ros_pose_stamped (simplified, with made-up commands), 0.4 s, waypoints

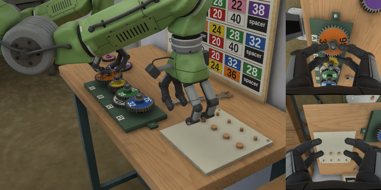R 432 -389 106, 0 0 -100, 0 100 0, 55, tips 19 -35 135, 18 35 135, -18 35 135, -18 -35 135. L 418 22 62, 0 0 -100, 100 8 0, 21, tips 19 19 130, 18 -19 130, -18 -18 131, -18 18 130. Base. Camera 92 -864 466, 39 79 -47, 88 -47 -7
right_pose: {position: {x: 0.4316, y: -0.3887, z: 0.1060}, orientation: {x: 0.000, y: -1.000, z: -0.001, w: 0.000}}
right_gripper: {position: 0.0547}
right_thumb: {thumb_x: 0.0188, thumb_y: -0.0352, thumb_z: 0.1354}
right_index: {index_x: 0.0184, index_y: 0.0354, index_z: 0.1353}
right_middle: {middle_x: -0.0184, middle_y: 0.0352, middle_z: 0.1355}
right_ring: {ring_x: -0.0184, ring_y: -0.0352, ring_z: 0.1353}
left_pose: {position: {x: 0.4184, y: 0.0220, z: 0.0623}, orientation: {x: -0.679, y: -0.734, z: -0.001, w: 0.002}}
left_gripper: {position: 0.0214}
left_thumb: {thumb_x: 0.0187, thumb_y: 0.0185, thumb_z: 0.1303}
left_index: {index_x: 0.0184, index_y: -0.0188, index_z: 0.1305}
left_middle: {middle_x: -0.0184, middle_y: -0.0181, middle_z: 0.1306}
left_ring: {ring_x: -0.0184, ring_y: 0.0185, ring_z: 0.1304}
base: {forward: 0.0000, left: 0.0000, turn_left: 0.000}

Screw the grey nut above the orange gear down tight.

right_pose: {position: {x: 0.4315, y: -0.3885, z: 0.1061}, orientation: {x: 0.000, y: -1.000, z: -0.001, w: 0.000}}
right_gripper: {position: 0.0549}
right_thumb: {thumb_x: 0.0187, thumb_y: -0.0353, thumb_z: 0.1354}
right_index: {index_x: 0.0184, index_y: 0.0350, index_z: 0.1348}
right_middle: {middle_x: -0.0184, middle_y: 0.0351, middle_z: 0.1355}
right_ring: {ring_x: -0.0184, ring_y: -0.0351, ring_z: 0.1354}
left_pose: {position: {x: 0.4320, y: 0.0311, z: 0.0625}, orientation: {x: -0.255, y: -0.967, z: -0.001, w: 0.000}}
left_thumb: {thumb_x: 0.0187, thumb_y: 0.0190, thumb_z: 0.1304}
left_index: {index_x: 0.0184, index_y: -0.0194, index_z: 0.1304}
left_middle: {middle_x: -0.0184, middle_y: -0.0182, middle_z: 0.1306}
left_ring: {ring_x: -0.0184, ring_y: 0.0177, ring_z: 0.1303}
base: {forward: 0.0001, left: 0.0000, turn_left: 0.000}
